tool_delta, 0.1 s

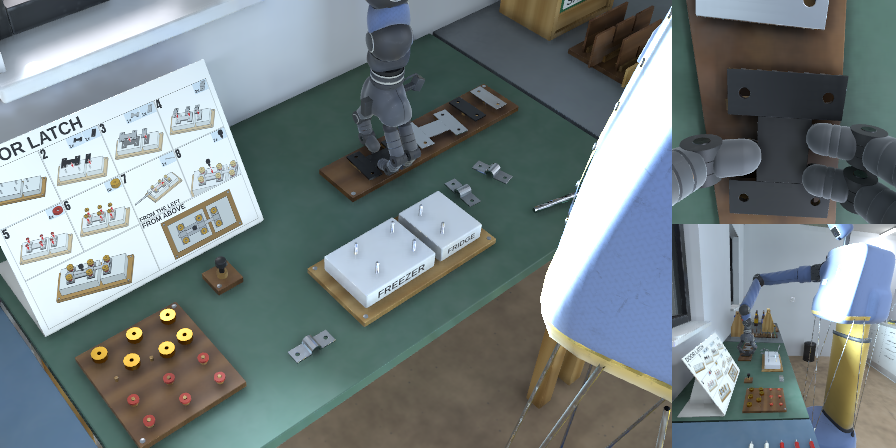R 95 1087 1266, 0 100 0, 55 0 -83, 28, tips 0 -27 159, 15 24 160, -15 24 160. Base. Camera 1111, 1 71 71, 100 -1 0

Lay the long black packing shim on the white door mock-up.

R499500488500500500485t500508496i500494498m500494498 B500500500
